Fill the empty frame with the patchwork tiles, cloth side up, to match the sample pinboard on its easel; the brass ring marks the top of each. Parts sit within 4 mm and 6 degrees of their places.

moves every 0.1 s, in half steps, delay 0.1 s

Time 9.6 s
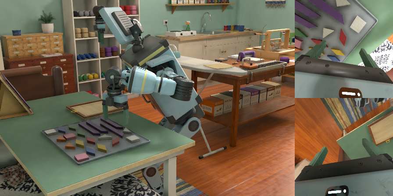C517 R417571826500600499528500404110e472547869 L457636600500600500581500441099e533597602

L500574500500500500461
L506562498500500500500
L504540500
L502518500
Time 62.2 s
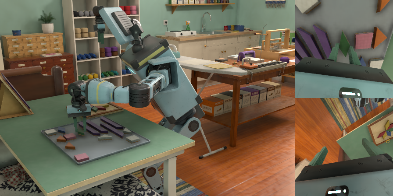C517 R417571825500600499528500404110e472547869 L411655627500600500402500478030e485604605

L501460560500506500500
L502454590500510500500
L501460612500512500500
L501480622500512500500
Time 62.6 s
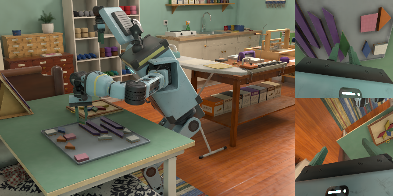C517 R417570825500600499528500404110e472547869 L411646643499600500401499483030e481602607

L500496626500512500500e434494537
L500500626502512498500e432494543
L502500626502512498500e430498551
L502502626502512500500e429500557
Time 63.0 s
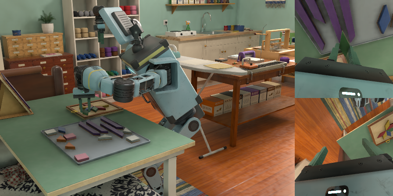C517 R417570825500600499528500404110e472547869 L411644670500600500400500492030e467601614

L502502626500514500500
L500500624500514500500
L500498626502512500500
L500500626502512500500
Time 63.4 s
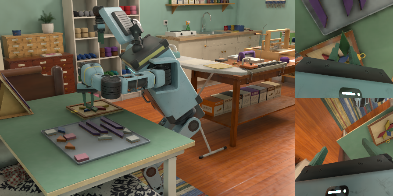C517 R417571826500600499528500404110e472547869 L412645697500600500400500502030e451601629

L500500626500512502500e442492593
L500502624500512502500e447490602
L503510618500512500500e458498598
L503526606502510500500e468510589
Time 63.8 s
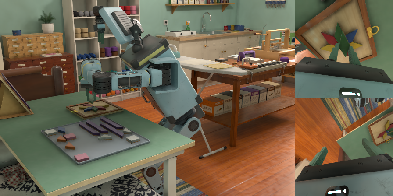C517 R417571826500600500528500404110e472547869 L412645724500600499401500511030e438600649

L500532582502508500500
L499526556502506500500
L501514532
hold
